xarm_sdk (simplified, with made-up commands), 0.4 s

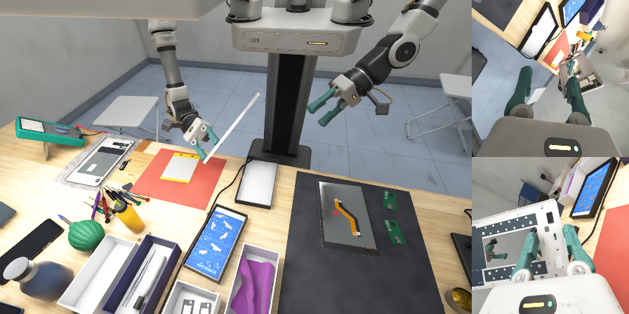R 550 -141 120, 65 75 -10, 50 -53 -68, 38. L 443 117 197, 42 -64 -64, 39 -52 76, 54. Camera 915 63 513, -65 -24 -72, -29 96 -5
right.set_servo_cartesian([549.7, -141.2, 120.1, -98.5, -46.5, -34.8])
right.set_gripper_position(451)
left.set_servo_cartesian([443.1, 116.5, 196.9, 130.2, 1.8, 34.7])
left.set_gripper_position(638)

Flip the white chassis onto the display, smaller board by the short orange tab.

right.set_servo_cartesian([549.5, -75.4, 142.0, -76.3, -40.3, -44.5])
right.set_gripper_position(295)
left.set_servo_cartesian([434.4, 84.4, 211.6, 125.8, 17.1, 42.6])
left.set_gripper_position(590)
